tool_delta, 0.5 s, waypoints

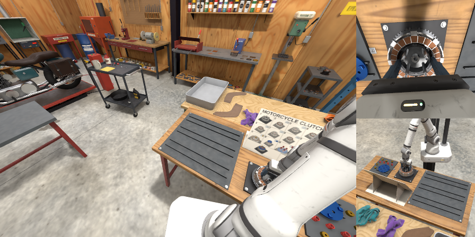R 499 660 249, 0 100 0, -87 0 50, 80. Base. Camera 1584, 0 68 74, 100 0 0

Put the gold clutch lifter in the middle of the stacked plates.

R500500495500500500490 B501500500
